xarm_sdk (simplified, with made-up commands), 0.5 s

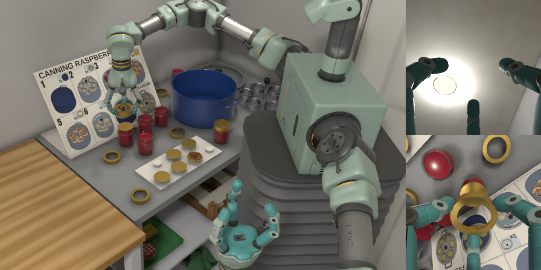R 567 -300 156, 0 0 -100, 90 -43 0, 52, tips 0 -34 146, 30 18 146, -28 17 146. L 299 388 394, 0 0 100, 13 -99 0, 72, tips 0 44 146, 38 -22 147, -38 -22 147. Base. Camera 441 918 926, -9 -81 -58, -100 8 6
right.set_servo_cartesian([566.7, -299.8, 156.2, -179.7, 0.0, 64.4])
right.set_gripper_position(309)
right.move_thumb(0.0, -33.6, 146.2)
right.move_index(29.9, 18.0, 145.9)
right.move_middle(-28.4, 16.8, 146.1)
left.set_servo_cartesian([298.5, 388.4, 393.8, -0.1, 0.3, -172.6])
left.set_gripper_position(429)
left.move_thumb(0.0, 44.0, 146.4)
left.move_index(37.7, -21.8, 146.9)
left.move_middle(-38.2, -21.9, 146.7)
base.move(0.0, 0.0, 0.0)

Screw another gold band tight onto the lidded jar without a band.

right.set_servo_cartesian([567.2, -305.0, 147.3, -179.8, 0.0, 65.0])
right.set_gripper_position(223)
right.move_thumb(0.0, -16.0, 140.0)
right.move_index(8.0, 4.2, 136.5)
right.move_middle(-6.6, 4.3, 136.8)
left.set_servo_cartesian([298.7, 388.7, 393.7, 0.0, 0.3, -172.6])
left.set_gripper_position(430)
left.move_thumb(0.0, 44.2, 146.4)
left.move_index(37.6, -21.7, 147.0)
left.move_middle(-37.9, -21.6, 146.6)
base.move(0.0, 0.2, 0.0)
